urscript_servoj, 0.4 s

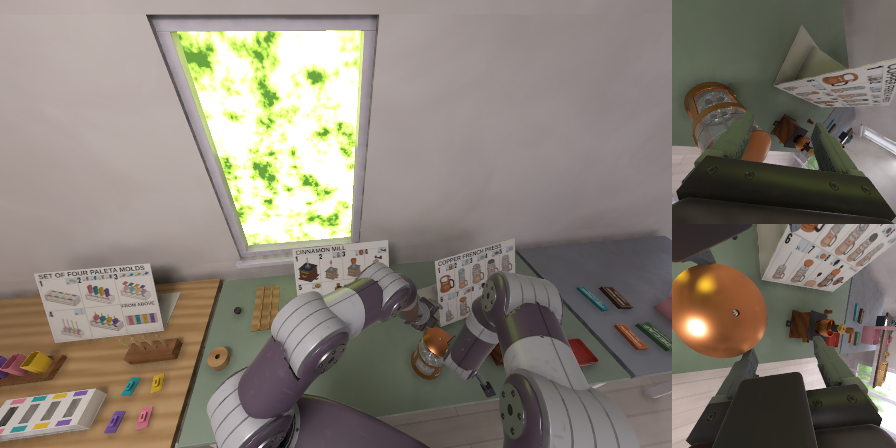R joints -6 43 36 105 30 -45 -78, 476 -229 1079, 59 -30 -75, 59 -47 65, 80. L joints -30 49 43 62 -21 -16 -67, 549 -115 1077, 51 -41 -75, 68 -34 65, 80. Torso joints 986. Base. Camera 23 30 1871, 71 28 -65, 37 -93 0
servoj([-0.0964, 0.7492, 0.6323, 1.8377, 0.5244, -0.7879, -1.3607]) # right
rq_move(37) # right
servoj([-0.5195, 0.8472, 0.7578, 1.0775, -0.3735, -0.2720, -1.1724]) # left
rq_move(37) # left
set_torso([0.986])
set_base([0.000, 0.000, 0.0000])

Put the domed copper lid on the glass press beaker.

servoj([-0.0981, 0.7336, 0.6328, 1.8431, 0.5109, -0.7862, -1.3374]) # right
servoj([-0.5222, 0.8287, 0.7556, 1.1038, -0.3926, -0.2838, -1.1373]) # left
set_base([0.000, 0.000, -0.0004])
